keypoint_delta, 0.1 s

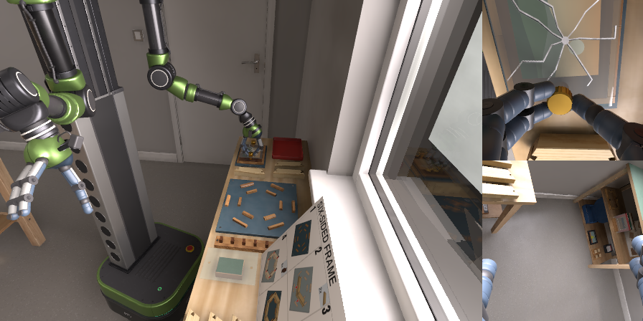R -357 360 396, 28 68 -68, -24 -63 -74, 126, tips 0 -75 146, 12 74 147, -12 74 147. L 50 665 1125, -2 100 0, 95 2 -30, 15, tips 0 16 145, 12 -16 146, -12 -16 146. Base. Camera 722, 0 53 85, 100 0 0

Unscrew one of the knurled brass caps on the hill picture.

R500500500500500500500500500i500500500m500500500 L500499500489499506517500495t500491497i500506498m500507498 B500500500
